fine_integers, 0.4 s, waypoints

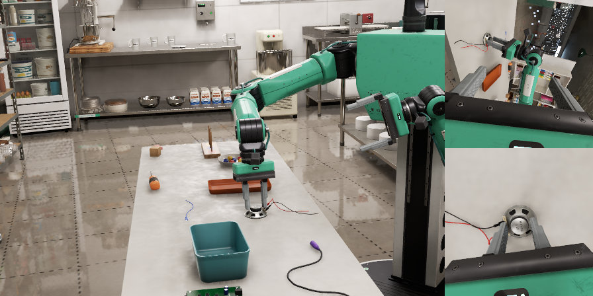R 728 -172 32, 8 12 -99, 79 -62 -1, 38. L 572 59 248, 57 -76 -31, 18 -25 95, 110. Camera 1933 719 606, -74 -62 -26, -63 77 -4
72841,-17192,3195,-27572,-13444,-1933,3839,57234,5879,24842,18123,5984,4328,11000

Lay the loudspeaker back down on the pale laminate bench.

72283,-18103,8177,-27574,-13439,-1940,3839,57218,5882,24843,18113,5998,4329,11000
